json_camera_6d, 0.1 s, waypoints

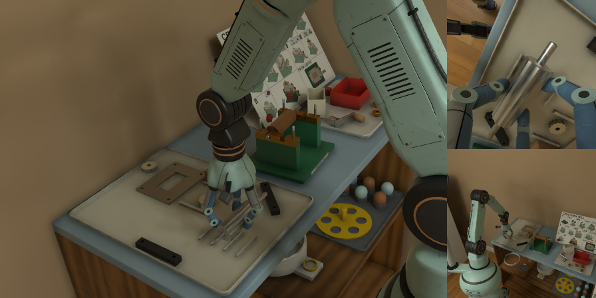R 25 136 1010, 9 85 51, -80 -25 55, 46, tips 0 -25 148, 27 20 147, -27 19 147. Base. Camera 713, -9 -85 -52
{"arm": {"position": [0.025, 0.136, 1.010], "rotation": [-0.598, 0.462, -0.655, -0.796, -0.245, 0.553], "gripper": 0.046, "thumb": [0.000, -0.025, 0.148], "index": [0.027, 0.020, 0.147], "middle": [-0.027, 0.019, 0.147]}, "base": [0.000, 0.000, 0.000]}

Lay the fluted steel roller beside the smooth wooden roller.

{"arm": {"position": [0.019, 0.078, 0.976], "rotation": [-0.598, 0.462, -0.655, -0.796, -0.246, 0.553], "gripper": 0.031, "thumb": [0.000, 0.009, 0.129], "index": [0.016, -0.005, 0.139], "middle": [-0.016, -0.006, 0.139]}, "base": [-0.001, 0.000, 0.000]}
